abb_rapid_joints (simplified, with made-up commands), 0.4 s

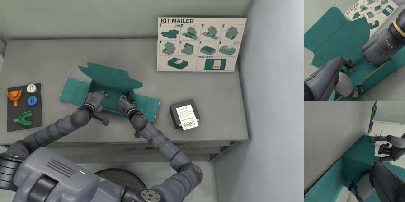R joints 34 28 -67 98 15 -30 -42, 549 11 32, 85 5 -53, -10 99 -7, 0, tips 20 35 105, 19 50 109, 7 45 63, -10 42 56, -22 42 50. L joints 13 28 -41 123 -4 -77 46, 477 114 67, 21 -1 -98, -98 6 -21, 52, tips 15 -11 124, 24 -78 125, 6 -78 125, -10 -40 66, -22 -39 60. Torso joints 774. Base. Camera 80 -228 1314, 35 9 -93, 26 -96 1
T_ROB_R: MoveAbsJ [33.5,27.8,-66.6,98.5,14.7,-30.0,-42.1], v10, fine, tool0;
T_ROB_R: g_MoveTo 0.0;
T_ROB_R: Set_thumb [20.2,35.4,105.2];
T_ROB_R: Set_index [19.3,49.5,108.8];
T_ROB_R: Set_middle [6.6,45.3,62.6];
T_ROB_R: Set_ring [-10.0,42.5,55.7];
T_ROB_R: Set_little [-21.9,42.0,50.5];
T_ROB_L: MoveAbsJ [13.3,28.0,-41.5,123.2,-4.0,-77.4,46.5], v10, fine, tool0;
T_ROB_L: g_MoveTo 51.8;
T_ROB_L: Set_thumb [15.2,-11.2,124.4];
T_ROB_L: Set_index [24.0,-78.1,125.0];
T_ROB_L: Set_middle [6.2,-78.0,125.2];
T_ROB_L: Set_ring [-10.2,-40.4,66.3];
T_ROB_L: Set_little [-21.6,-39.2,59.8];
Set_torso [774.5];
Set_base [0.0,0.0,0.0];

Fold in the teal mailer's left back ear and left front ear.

T_ROB_R: MoveAbsJ [28.9,26.6,-64.3,96.6,6.5,-25.6,-42.5], v50, fine, tool0;
T_ROB_R: Set_thumb [20.0,53.3,94.6];
T_ROB_R: Set_index [24.1,29.2,90.4];
T_ROB_R: Set_middle [6.6,44.5,62.9];
T_ROB_R: Set_ring [-10.3,41.9,56.0];
T_ROB_R: Set_little [-21.4,41.5,50.7];
T_ROB_L: MoveAbsJ [13.7,27.9,-41.3,122.5,-3.6,-77.1,46.3], v10, fine, tool0;
T_ROB_L: g_MoveTo 36.3;
T_ROB_L: Set_thumb [14.9,-21.1,124.0];
T_ROB_L: Set_middle [6.2,-78.7,124.7];
T_ROB_L: Set_ring [-10.2,-40.4,66.4];
T_ROB_L: Set_little [-21.6,-39.3,60.0];
Set_base [0.1,0.0,0.0];
